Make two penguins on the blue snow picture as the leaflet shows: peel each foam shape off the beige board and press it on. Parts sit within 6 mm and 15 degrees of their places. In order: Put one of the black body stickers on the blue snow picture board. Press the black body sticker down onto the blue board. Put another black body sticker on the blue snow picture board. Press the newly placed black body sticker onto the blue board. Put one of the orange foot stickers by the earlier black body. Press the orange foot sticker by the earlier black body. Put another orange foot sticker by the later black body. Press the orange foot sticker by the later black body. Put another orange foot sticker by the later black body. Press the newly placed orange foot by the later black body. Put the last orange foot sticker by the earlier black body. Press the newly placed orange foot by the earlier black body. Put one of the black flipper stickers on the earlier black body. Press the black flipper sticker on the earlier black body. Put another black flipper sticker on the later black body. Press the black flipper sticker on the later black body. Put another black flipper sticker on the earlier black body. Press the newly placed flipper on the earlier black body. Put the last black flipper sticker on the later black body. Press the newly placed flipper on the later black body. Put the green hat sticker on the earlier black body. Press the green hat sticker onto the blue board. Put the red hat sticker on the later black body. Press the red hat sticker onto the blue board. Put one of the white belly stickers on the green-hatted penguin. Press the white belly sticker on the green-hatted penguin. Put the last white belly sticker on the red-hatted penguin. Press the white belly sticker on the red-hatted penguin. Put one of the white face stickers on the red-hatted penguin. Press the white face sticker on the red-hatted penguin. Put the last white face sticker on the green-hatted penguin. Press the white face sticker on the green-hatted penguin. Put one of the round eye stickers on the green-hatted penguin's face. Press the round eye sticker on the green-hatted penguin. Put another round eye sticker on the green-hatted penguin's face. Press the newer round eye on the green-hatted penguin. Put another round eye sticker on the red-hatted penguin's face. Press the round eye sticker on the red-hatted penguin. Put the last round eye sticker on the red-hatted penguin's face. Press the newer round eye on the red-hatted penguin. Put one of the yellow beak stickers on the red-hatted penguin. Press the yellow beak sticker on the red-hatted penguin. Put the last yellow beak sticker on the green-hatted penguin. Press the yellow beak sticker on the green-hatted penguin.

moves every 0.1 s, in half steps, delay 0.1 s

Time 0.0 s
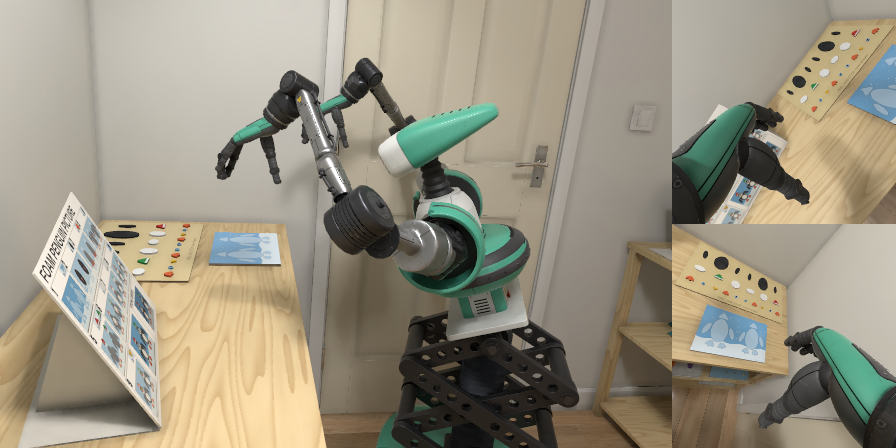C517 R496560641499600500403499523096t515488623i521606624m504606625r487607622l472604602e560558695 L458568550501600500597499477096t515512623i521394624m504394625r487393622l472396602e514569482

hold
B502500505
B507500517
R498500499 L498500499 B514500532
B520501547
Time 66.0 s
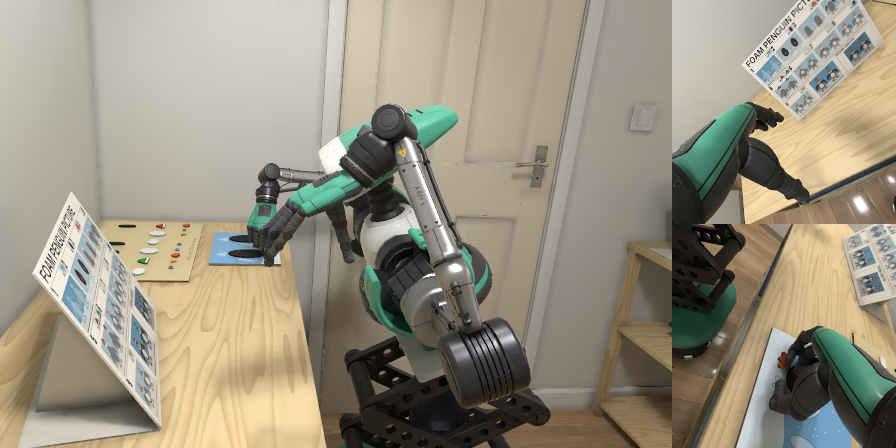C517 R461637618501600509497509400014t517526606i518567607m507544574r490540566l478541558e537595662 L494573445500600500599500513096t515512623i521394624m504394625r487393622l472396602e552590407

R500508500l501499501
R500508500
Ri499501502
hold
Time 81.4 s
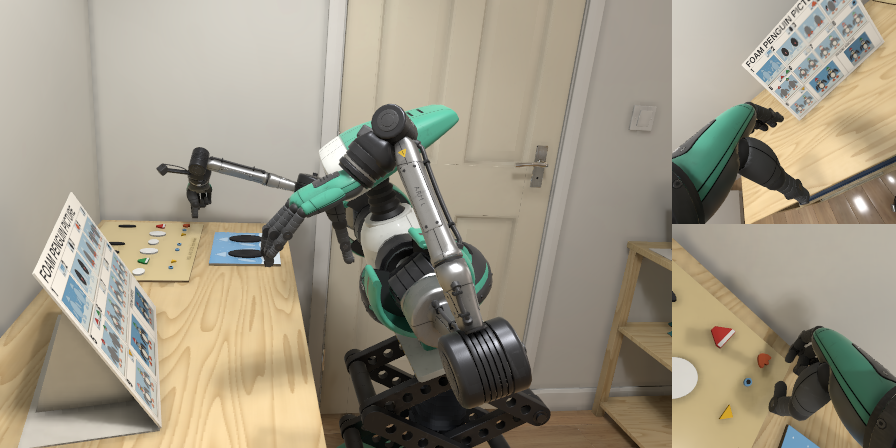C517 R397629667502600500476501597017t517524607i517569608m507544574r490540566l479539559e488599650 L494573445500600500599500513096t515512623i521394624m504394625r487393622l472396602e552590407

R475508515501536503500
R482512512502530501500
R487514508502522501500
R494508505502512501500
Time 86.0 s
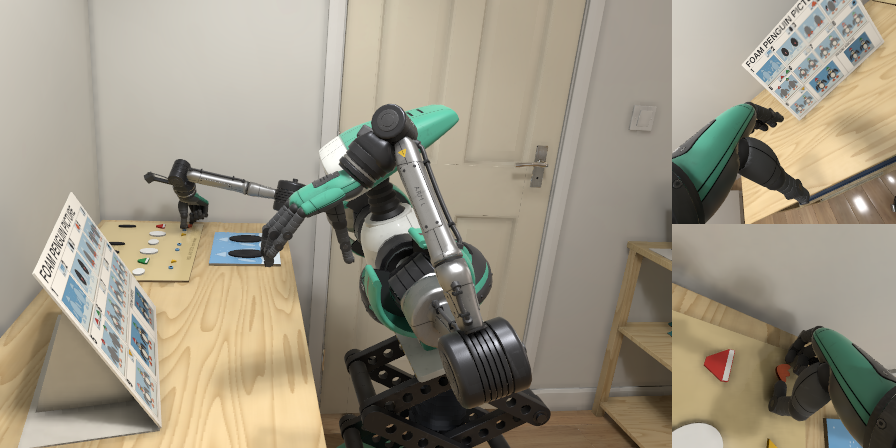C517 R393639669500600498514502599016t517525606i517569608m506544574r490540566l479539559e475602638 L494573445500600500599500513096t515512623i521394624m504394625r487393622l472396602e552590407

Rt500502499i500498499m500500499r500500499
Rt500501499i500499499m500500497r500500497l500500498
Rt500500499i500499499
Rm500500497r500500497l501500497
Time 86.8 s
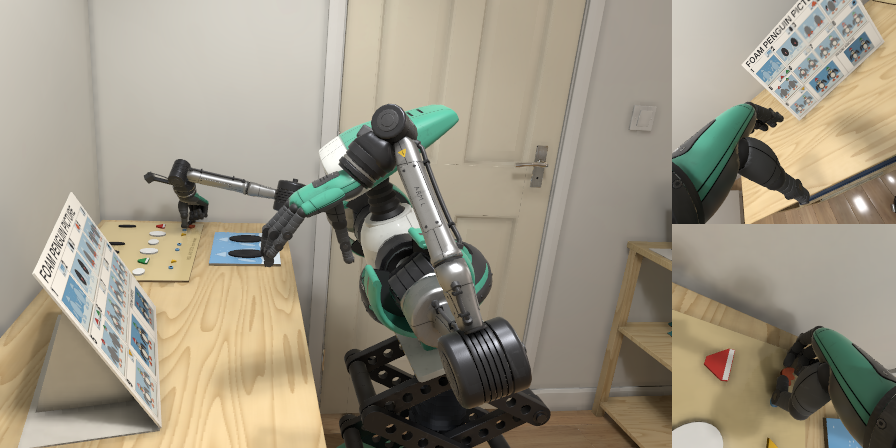C517 R393639669500600498514502599005t517533606i518561607m506543570r490540562l479539557e475602638 L494573445500600500599500513096t515512623i521394624m504394625r487393622l472396602e552590407

R500490500t500502500i500498500m500500502r500501501l500500501
R500488500t500501500i500498500m500500501l501500500
R507480497500498500500t500500501i500499501m500500502l500500501
R520468489500494500500i500499500
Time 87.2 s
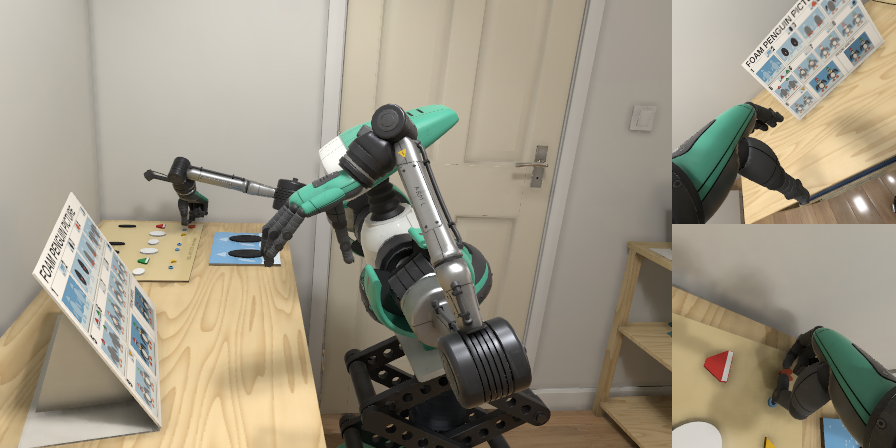C517 R393637669500600498514502599001t517535606i518559607m506543574r490540565l479539559e474601638 L494573445500600500599500513096t515512623i521394624m504394625r487393622l472396602e552590407

R541462479500486500500t500502499i500497499m500501498r500500498l500501498
R566466467500478500500t500500499i500499500m500501500r500500501l501500500
R584476458500472500500t500501500r500500501
R593484452498468499500t500500501m500500502
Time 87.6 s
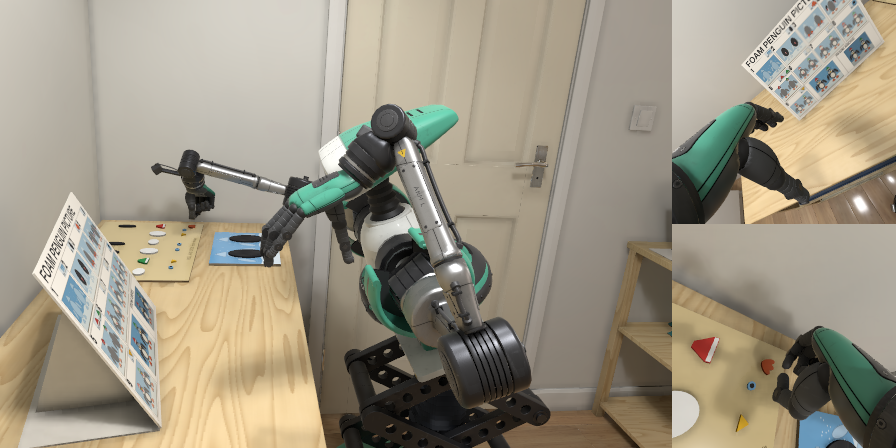C517 R401630664499600498505502600000t518535605i518558607m506544572r490540565l479539558e484601647 L494573445500600500599500513096t515512623i521394624m504394625r487393622l472396602e552590407

R595494449498466496500
R597502447498466496500
R586510455497470498500
R567518466497476498500
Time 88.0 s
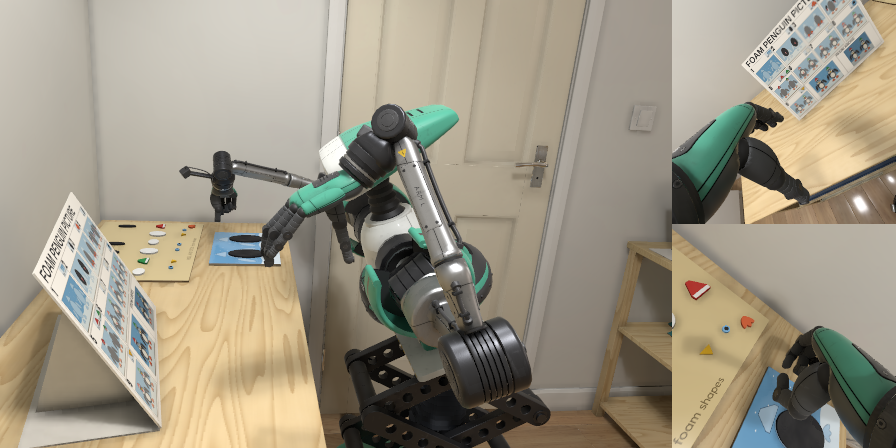C517 R420628654500600499481501598001t518535606i518558608m506543574r490540566l479539560e505598658 L494573445500600500599500513096t515512623i521394624m504394625r487393622l472396602e552590407

R542518478497484498500
R520512489
R505504496
hold
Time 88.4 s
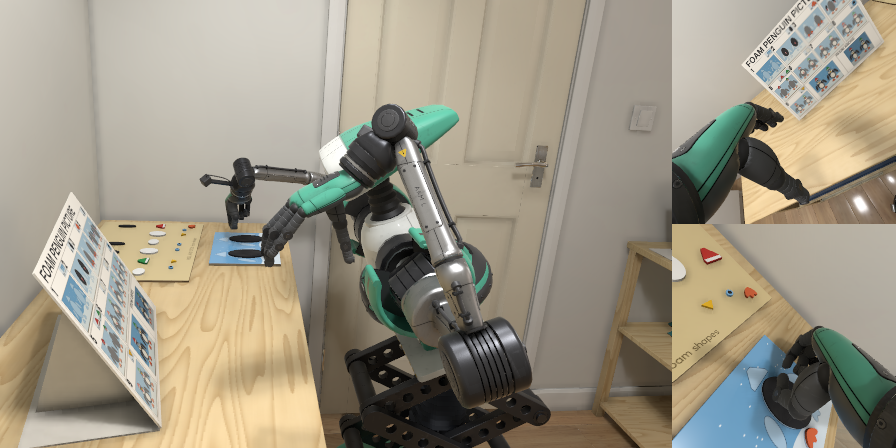C517 R430632649500600498469502595001t518535606i518558608m506543574r490540566l479539560e516595661 L494573445500600500599500513096t515512623i521394624m504394625r487393622l472396602e552590407

hold
B497500500
B485499500
B469497500
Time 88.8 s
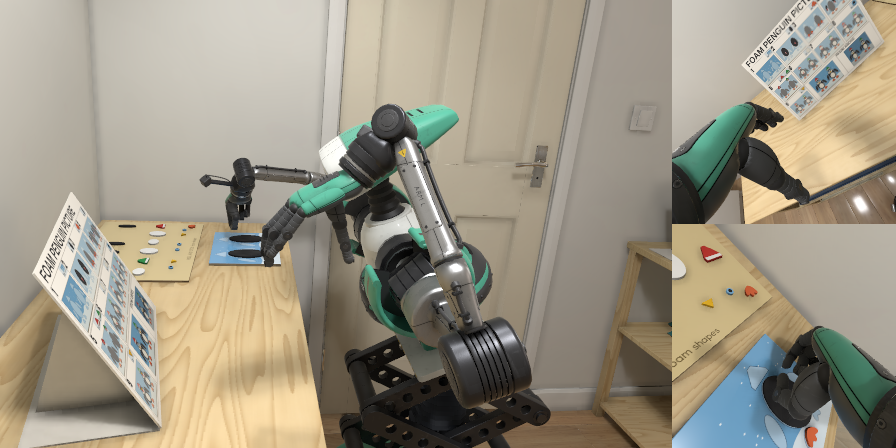C517 R431632649501600498469502595001t518535606i518558608m506543574r490540566l479539560e516595661 L494573445500600500599500513096t515512623i521394624m504394625r487393622l472396602e552590407

B456496500
B451496499
B454496499
B465497500
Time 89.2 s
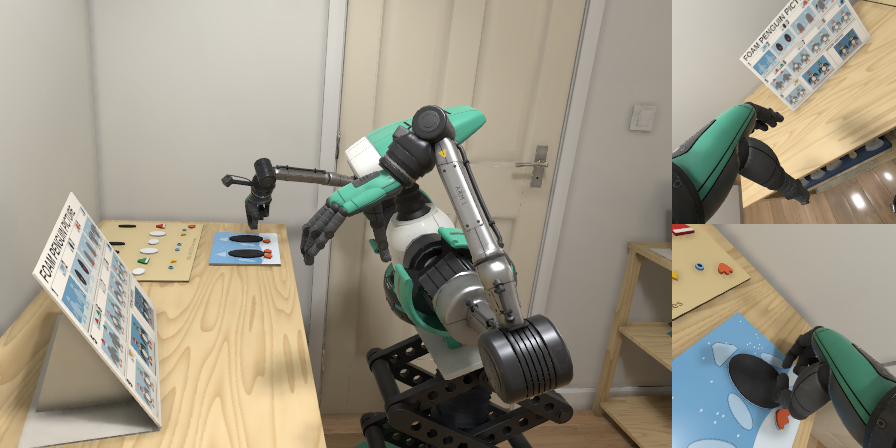C517 R448631653500600497469502595001t518535606i518558608m506543574r490540566l479539560e533595665 L512572449500600500599500513096t515512623i521394624m504394625r487393622l472396602e569590411

B480499500
hold
hold
hold
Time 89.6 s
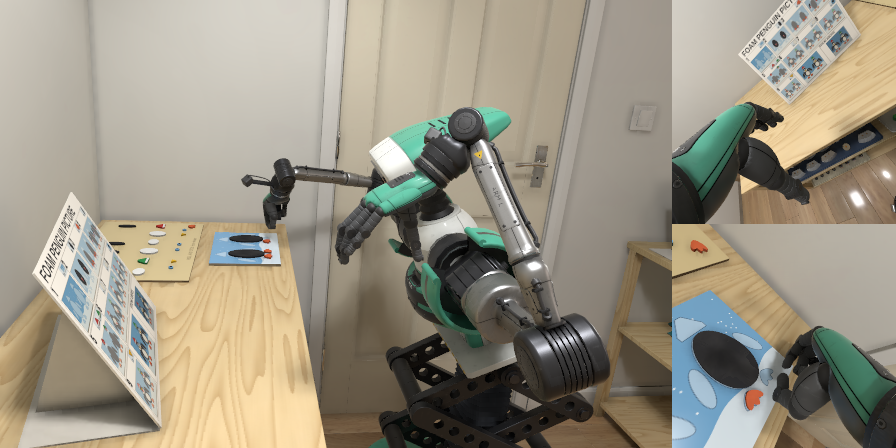C517 R457631655500600497469502595001t518535606i518558608m506543574r490540566l479539560e542595667 L521573451499600500599501513096t515512623i521394624m504394625r487393622l472396602e578590413

hold
hold
hold
hold
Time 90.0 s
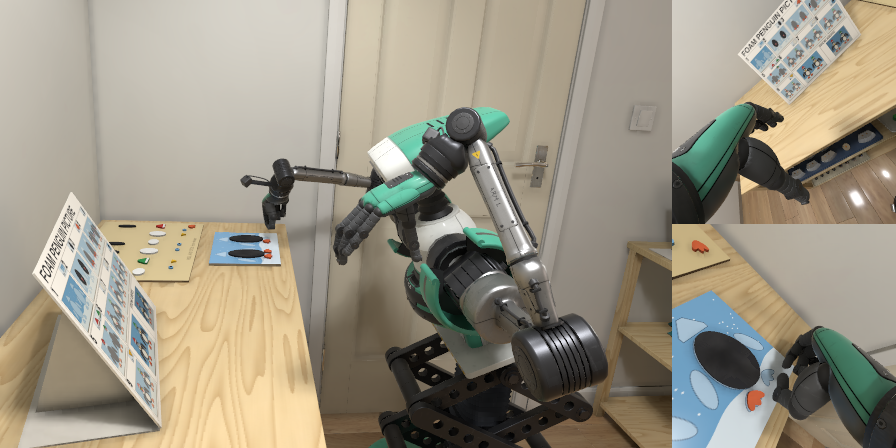C517 R457631655500600498469502595001t518535606i518558608m506543574r490540566l479539560e542595667 L521573451500600500599500513096t515512623i521394624m504394625r487393622l472396602e578590413

R487484505500504500500t500497500i500504500
R471468514500510500500t500491501i499509500
R444470529502520501500t500490501i499510500
R422482539502530501500
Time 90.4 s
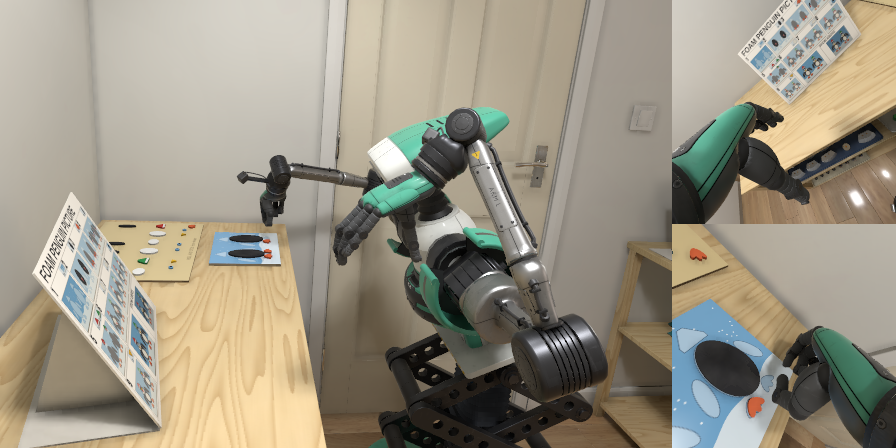C517 R454628656501600497472503596006t517532607i518563608m506544574r490540566l479539560e538596666 L521573451500600500599500513096t515512623i521394624m504394625r487393622l472396602e578590413

R410496543503534499500t499497499
R409504545504534501500
R410512543504532501500
R413518542503532502500
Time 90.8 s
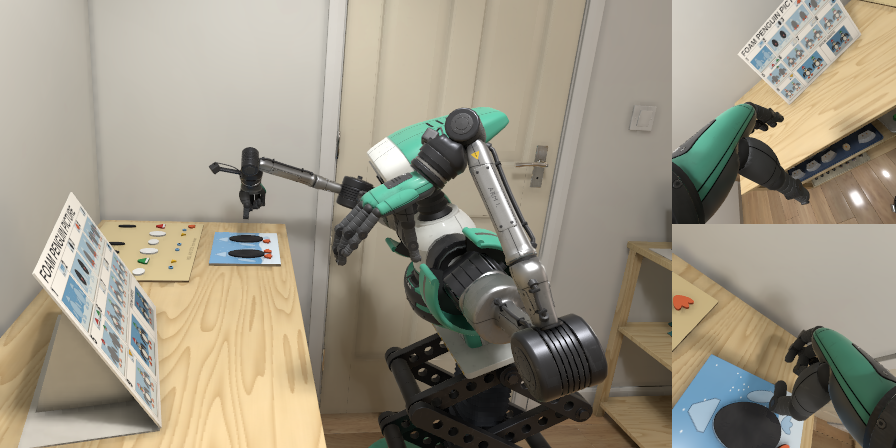C517 R436627665501600498495502600016t517525606i517569608m506544574r490540566l479539560e518601658 L520573451500600500599500513096t515512623i521394624m504394625r487393622l472396602e578590413

R431524533503526502500
R453526523506518502500
R477516513
hold
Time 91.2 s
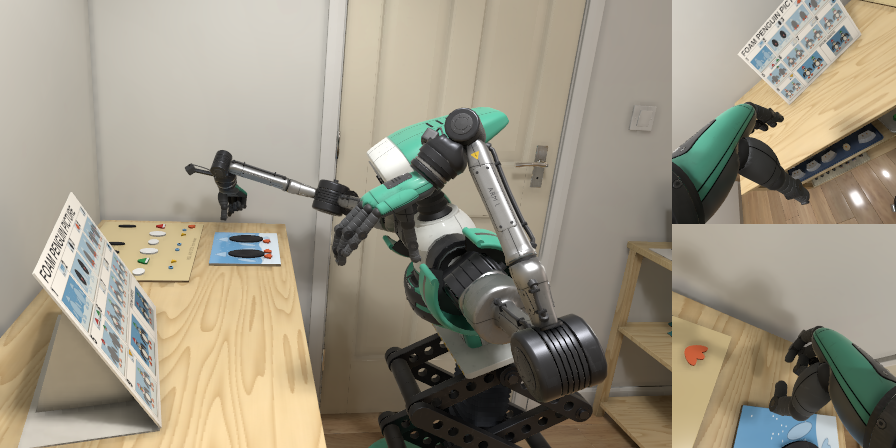C517 R422632672501600499514501599016t517525606i517569608m506544574r490540566l479539560e502602645 L520573451500600500599500513096t515512623i521394624m504394625r487393622l472396602e578590413

R501500503
hold
hold
B504500500
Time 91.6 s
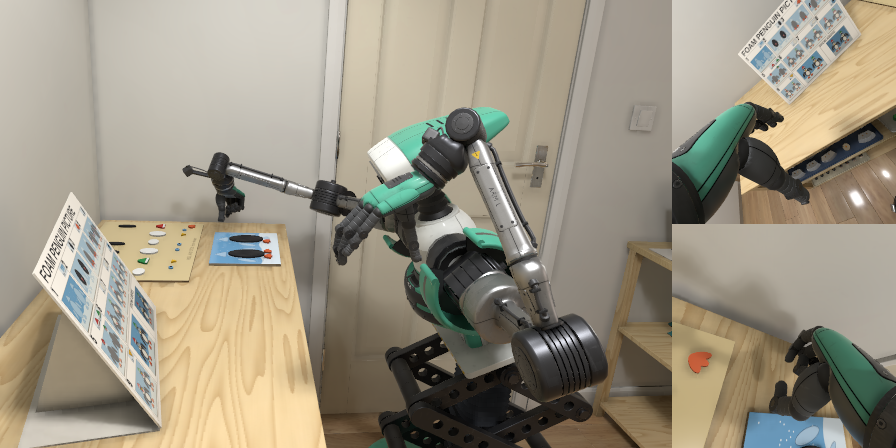C517 R421632673500600500515500599016t517525606i517569608m506544574r490540566l479539560e501602644 L520573451500600500599500513096t515512623i521394624m504394625r487393622l472396602e578590413

B511501500
B519501500
B526501500
B531502501
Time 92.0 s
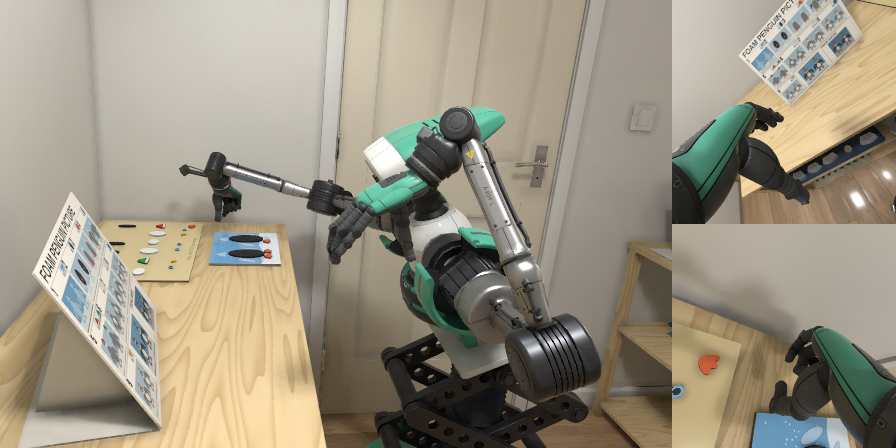C517 R417632672500600500515500599016t517525606i517569608m506544574r490540566l479539560e497602643 L517573450499600500599501513096t515512623i521394624m504394625r487393622l472396602e574590412

B533502501
B532502500
B530502500
B526502500
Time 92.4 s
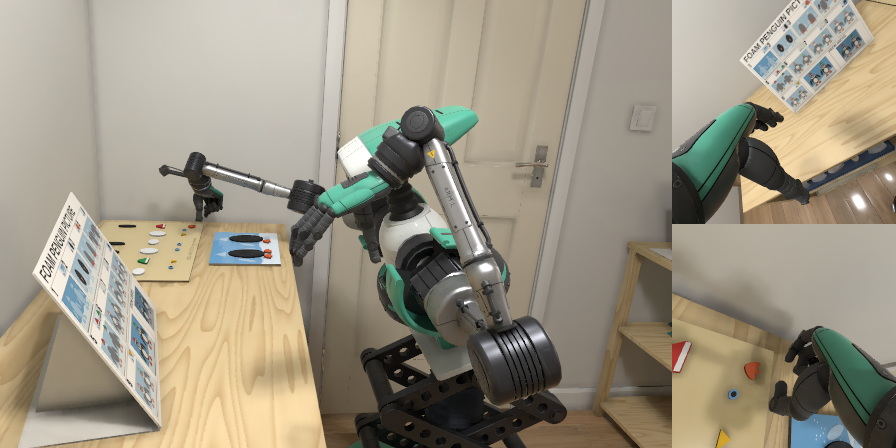C517 R403632669500600500514500599016t517525606i517569608m506544574r490540566l479539560e484602640 L503573447500600500599500513096t515512623i521394624m504394625r487393622l472396602e561590409

B520501500
B512501500
hold
hold
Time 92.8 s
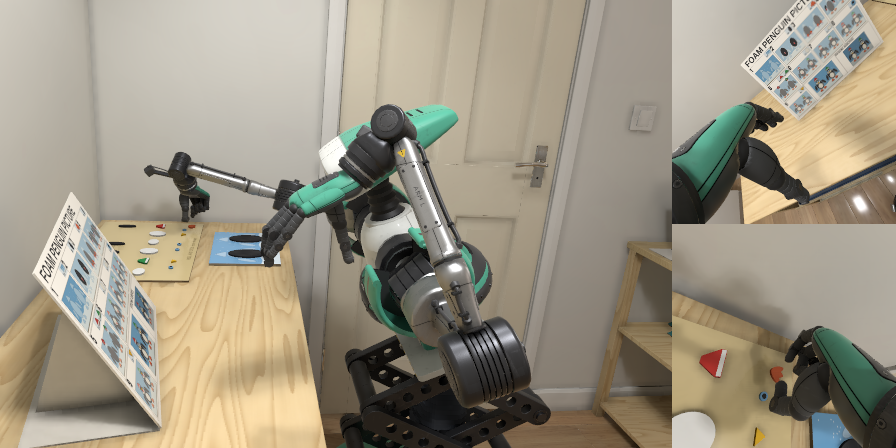C517 R394633667500600500514500599016t517525606i517569608m506544574r490540566l479539560e475602639 L494573446500600500599500513096t515512623i521394624m504394625r487393622l472396602e552590407

hold
hold
hold
hold
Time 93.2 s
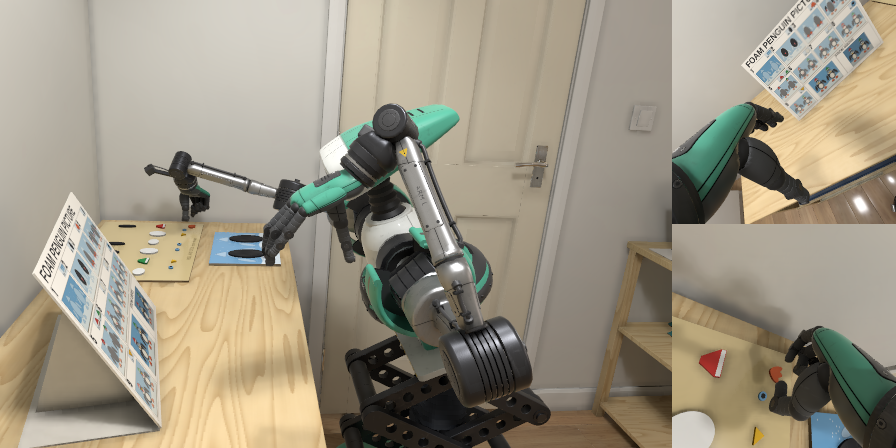C517 R394632667500600500514500599016t517525606i517569608m506544574r490540566l479539560e475602638 L494573446500600500599500513096t515512623i521394624m504394625r487393622l472396602e552590407

hold
hold
hold
R507512505500498500500
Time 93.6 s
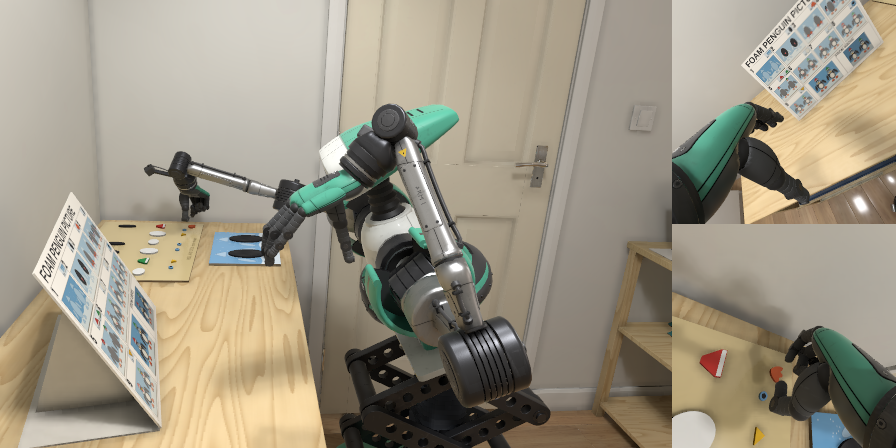C517 R394632667500600500514500599016t517525606i517569608m506544574r490540566l479539560e475602638 L495573446500600500599500513096t515512623i521394624m504394625r487393622l472396602e552590407

R512524508500494500500
R507526507
R503520502
R501514498
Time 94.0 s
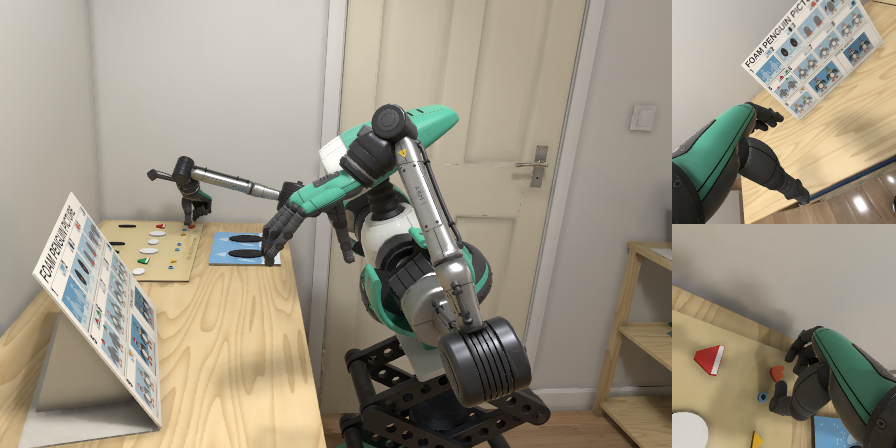C517 R396636668500600501512499599016t517525606i517569608m506544574r490540566l479539560e478604641 L495573446500600500599500513096t515512623i521394624m504394625r487393622l472396602e552590407

R500510500
hold
R500502500
Rt501502500i500497500
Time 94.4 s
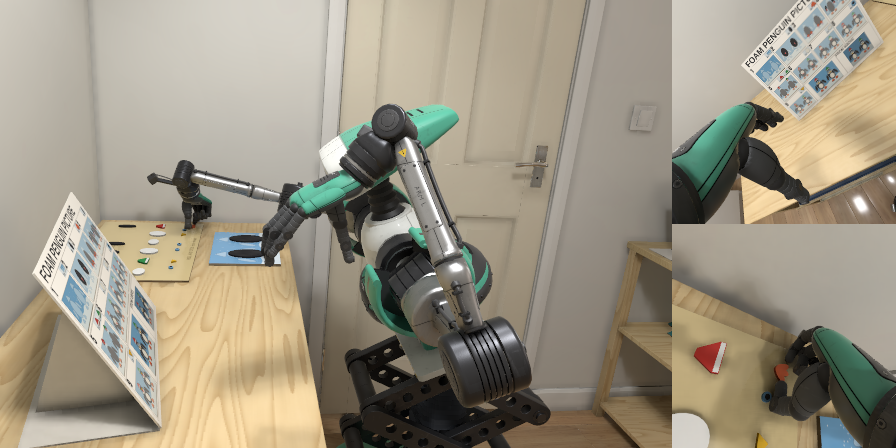C517 R396639668500600500512500599016t517525606i517569608m506544574r490540566l479539560e478605641 L494573446500600500599500513096t515512623i521394624m504394625r487393622l472396602e552590407

Rt501508500i501491500
Rt501505500i500499499
Rt500503499i500498498m500500498r500500498l500500498
Ri500498498m500500497r500500497l500500497
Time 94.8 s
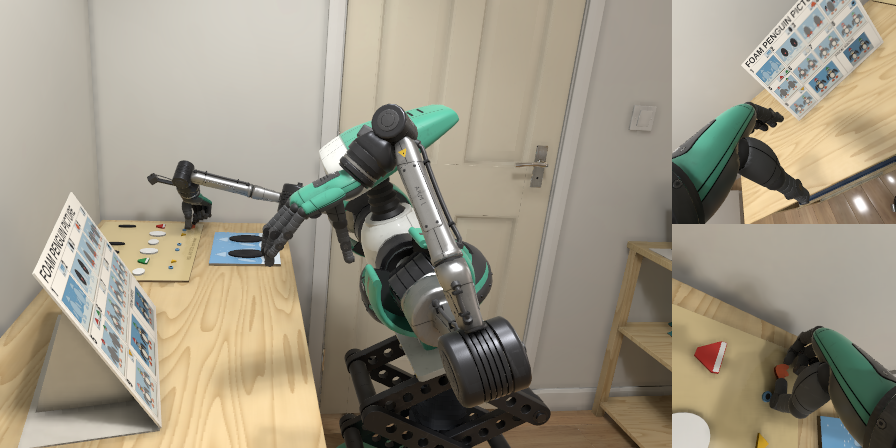C517 R396639668500600500512500599011t517528607i518565608m506544574r490540566l479539560e478605641 L495573446500600500599500513096t515512623i521394624m504394625r487393622l472396602e552590407

Rm500500497r500500497
Rm500500497r500500497l501500497
R500496500t500502500i500497500m500500497r500500497
R500494500m500500497l500501498
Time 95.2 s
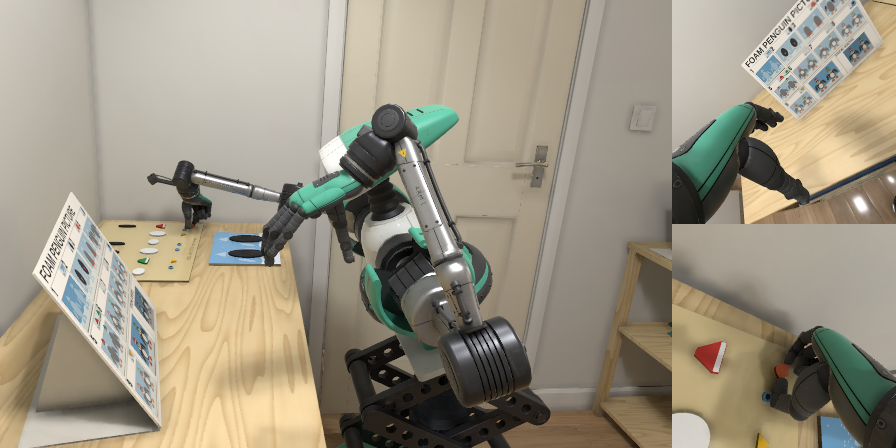C517 R396639668500600500512500599010t517529606i518565607m506544571r490540563l479539556e478605641 L494573446500600500599500513096t515512623i521394624m504394625r487393622l472396602e552590407

R500494500t501503499m500500497r500501498
R500492500t501504499l500501499
R501488498i501497499
R504484498
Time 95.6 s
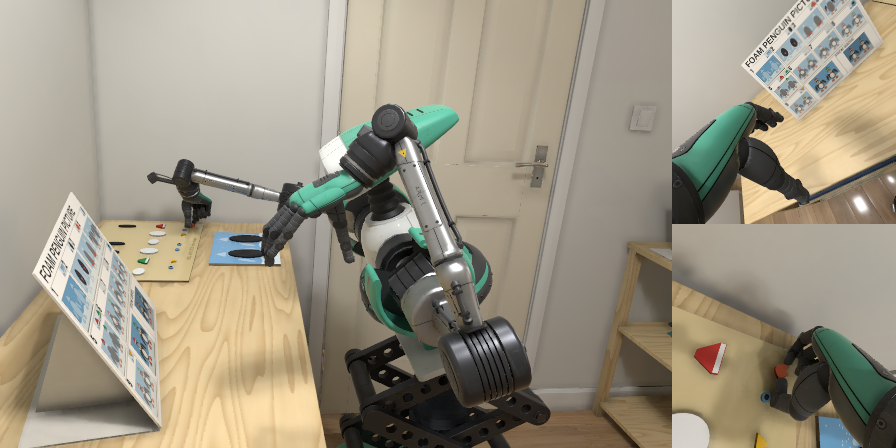C517 R396638668500600500512500599010t518529606i517565608m506544567r490541560l479540554e478604641 L494573446500600500599500513096t515512623i521394624m504394625r487393622l472396602e552590407

R513474495500496500500
R526466486500490500500
R550466473500482500500
R570470461500474500500
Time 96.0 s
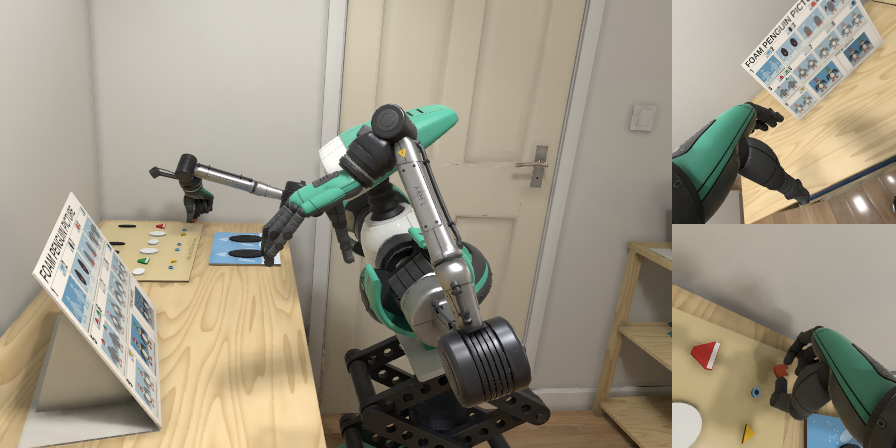C517 R398633667500600501508499600009t518530607i518564608m506544567r490541560l479540554e480604644 L494573446500600500599500513096t515512623i521394624m504394625r487393622l472396602e552590407

R585480454501470498500
R587490450499468497500
R587500450497468498500
R583506453497470498500
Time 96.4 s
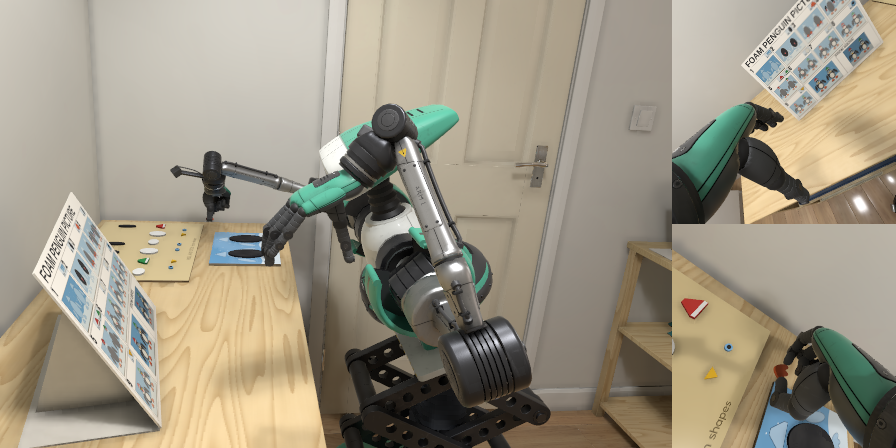C517 R415628657499600502488498599009t518530607i518564608m506544567r490541560l479540554e498602656 L495573446500600500599500513096t515512623i521394624m504394625r487393622l472396602e552590407

R569514462498476499500
R550518473498484499500
R526514486497490498500
hold
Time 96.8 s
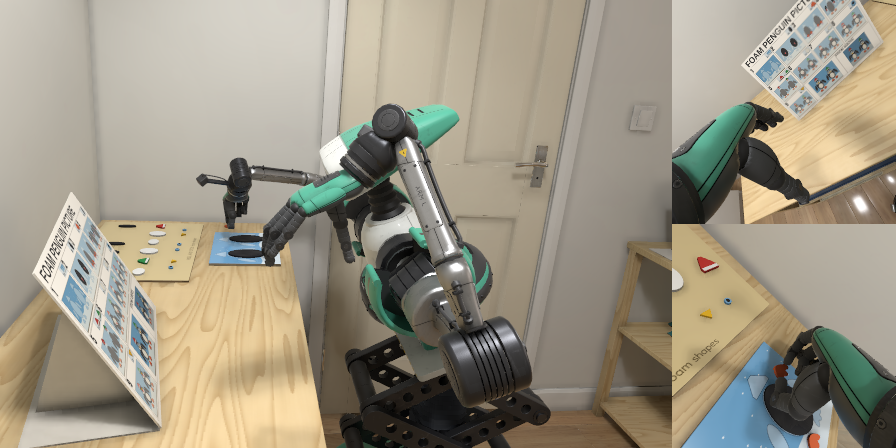C517 R429631649499600502470498595009t518530607i518564608m506544567r490541560l479540554e514595661 L495573446500600500599500513096t515512623i521394624m504394625r487393622l472396602e552590407

R500500500498500499500
hold
B499500500
B491500500
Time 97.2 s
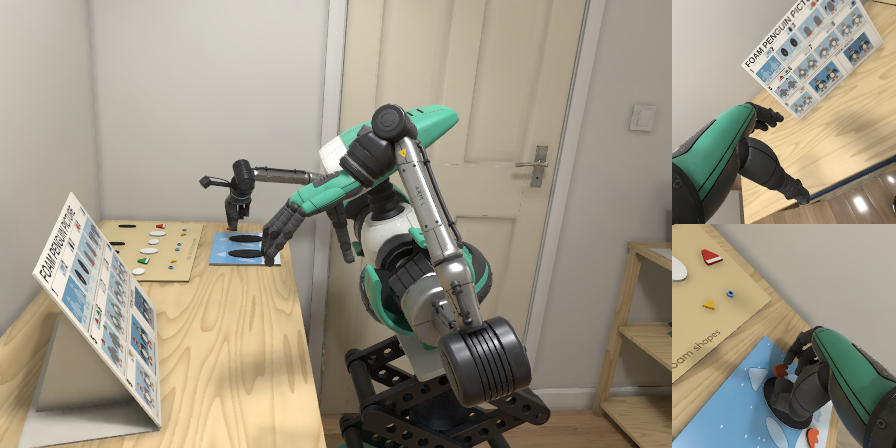C517 R430632649500600501469499595009t518530607i518564608m506544567r490541560l479540554e515594661 L494573446500600500599500513096t515512623i521394624m504394625r487393622l472396602e552590407

B476499500
B461499500
B453498500
B453498500
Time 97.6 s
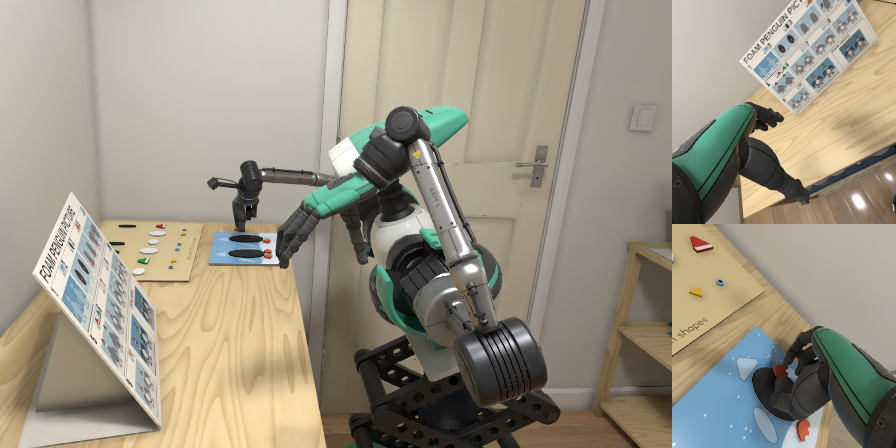C517 R438632650500600501469499595009t518530607i518564608m506544567r490541560l479540554e524595663 L503573447500600500599500513096t515512623i521394624m504394625r487393622l472396602e561590409

B461499500
B476500500
hold
hold
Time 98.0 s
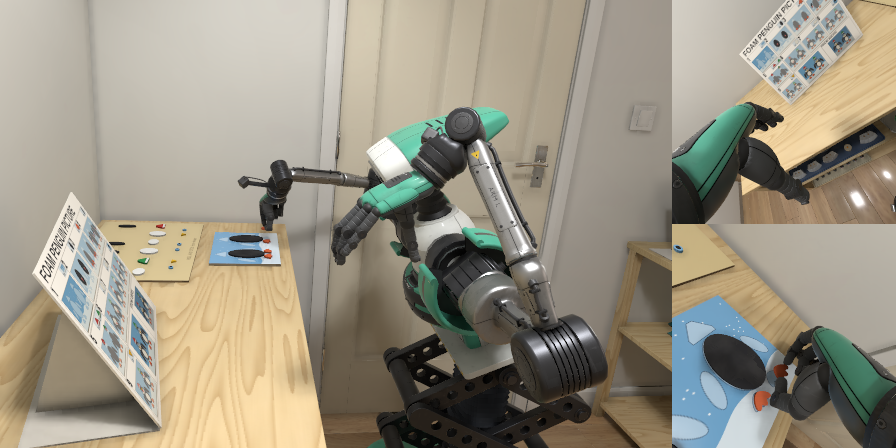C517 R456631653499600500469499595009t518530607i518564608m506544567r490541560l479540554e540594666 L521572450499600500599501513096t515512623i521394624m504394625r487393622l472396602e577590412

hold
hold
hold
hold
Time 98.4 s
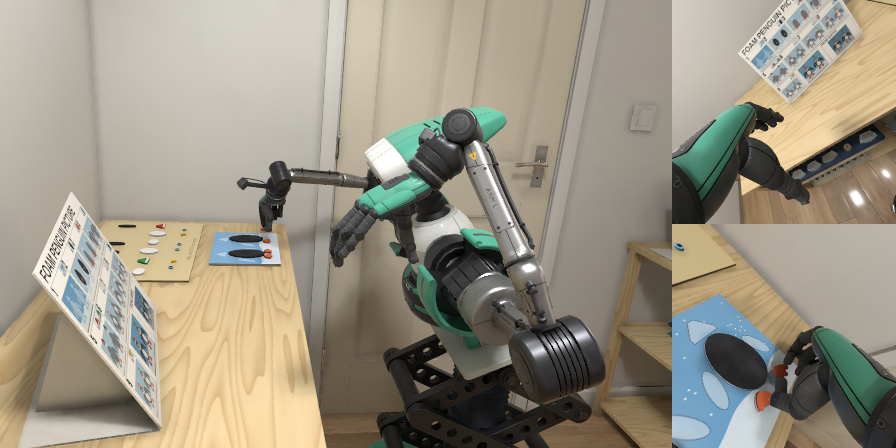C517 R455632653500600501469499595009t518530607i518564608m506544567r490541560l479540554e540594666 L520573450500600500599500513096t515512623i521394624m504394625r487393622l472396602e577590412

hold
hold
hold
hold
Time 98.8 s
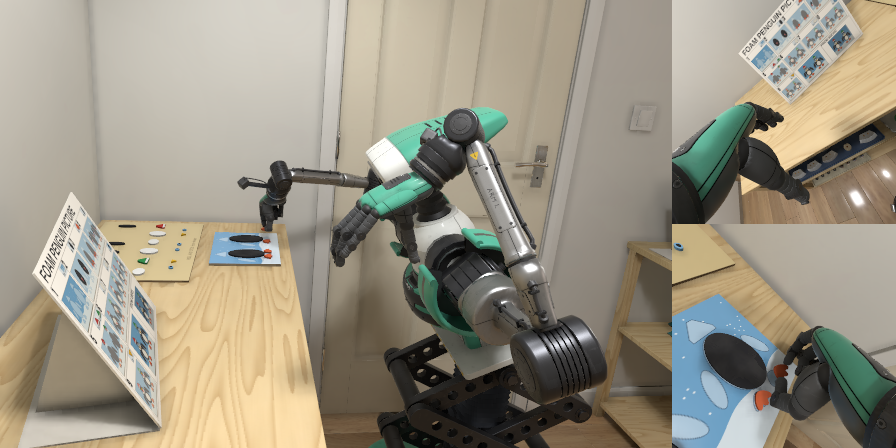C517 R455632653500600501469499595009t518530607i518564608m506544567r490541560l479540554e540594666 L520573450500600500599500513096t515512623i521394624m504394625r487393622l472396602e577590412

R503510502494500498500
R507522505488500497500
R507524505491500496500
R503522502
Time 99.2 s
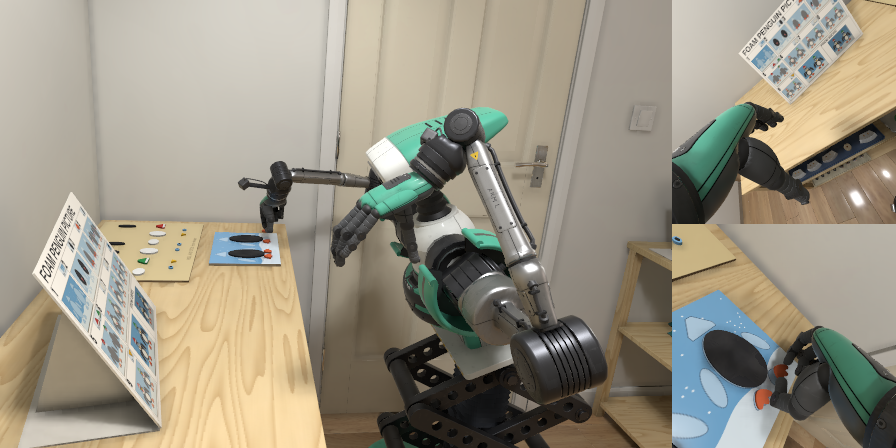C517 R456634653501600496469504595009t518530607i518564608m506544567r490541560l479540554e542594666 L520573450500600500599500513096t515512623i521394624m504394625r487393622l472396602e577590412

R500516500
R500510500
hold
Rt500502499r500501499
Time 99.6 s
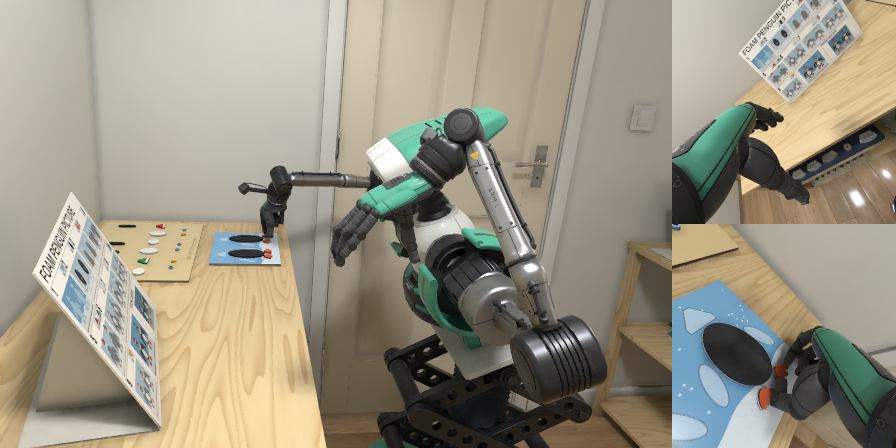C517 R456638653502600495469506595009t518530607i518564608m506544567r490541560l479540554e542594666 L520573450500600500599500513096t515512623i521394624m504394625r487393622l472396602e577590412

Rt500501500i500499500r500500499
Rt500499500i500501500r500499500
Rt500498500i500502500r500500501
Rt500497500i500503500
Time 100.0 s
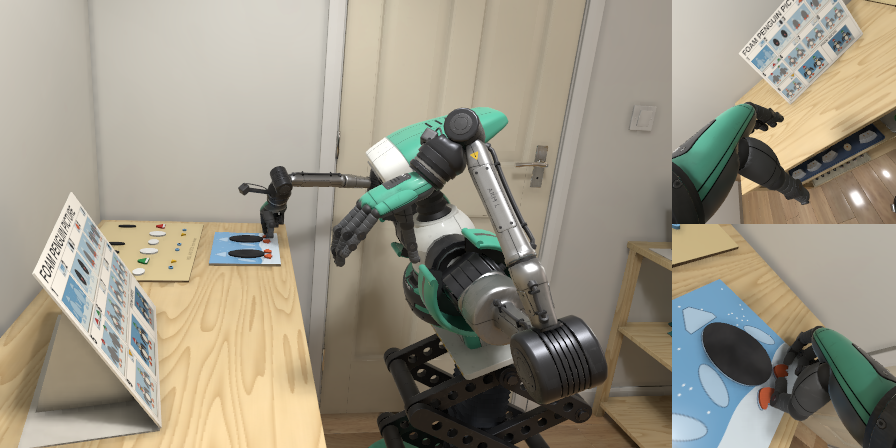C517 R456638653502600495469506595010t518529607i518565608m506544567r490541560l479540554e542594666 L520573450500600500599500513096t515512623i521394624m504394625r487393622l472396602e577590412

Rm500500503r500500502l500500502
Ri499502500m500500505l500499504
Ri499501500m500500505r500500502l500499504
R500498500m500500504r500500502
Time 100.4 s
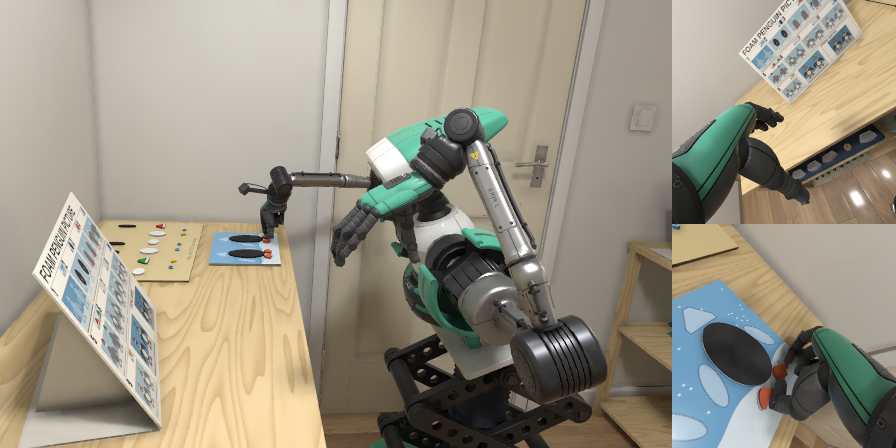C517 R456638653502600495469505595014t518527607i518568608m506543571r491541561l479540557e542594666 L520573450500600500599500513096t515512623i521394624m504394625r487393622l472396602e577590412

R500488500l500500502
R501478496r499500502
R504482481496500499500m500500501r499500502
R505496467494500498500r500500502
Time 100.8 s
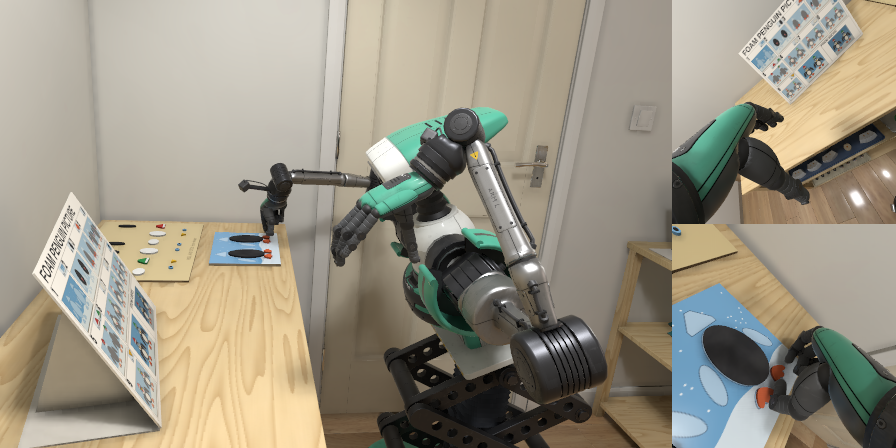C517 R456635653502600494469506595014t518526607i517568608m506543573r490541564l478539559e542594666 L520573450500600500599500513096t515512623i521394624m504394625r487393622l472396602e577590412

R504506473
R501510488498500499500
R501512498
R502510501
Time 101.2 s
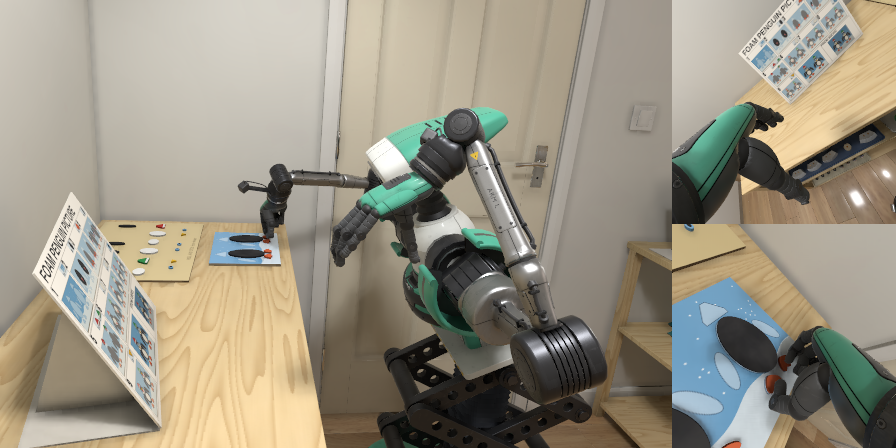C517 R457636648503600492469509595014t518526607i517568608m506543574r490541565l478539559e540594666 L520573450500600500599500513096t515512623i521394624m504394625r487393622l472396602e577590412

R500508500
R500508500
hold
hold
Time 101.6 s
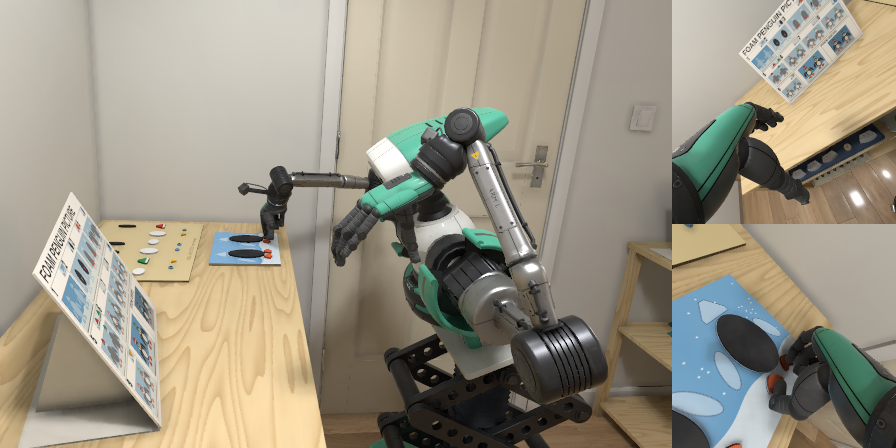C517 R457637648502600492469508595014t518526607i517568607m506543574r490541565l478539559e541594666 L520573450500600500599500513096t515512623i521394624m504394625r487393622l472396602e577590412

R500508500
R500510500i500500501
hold
hold
R501496498
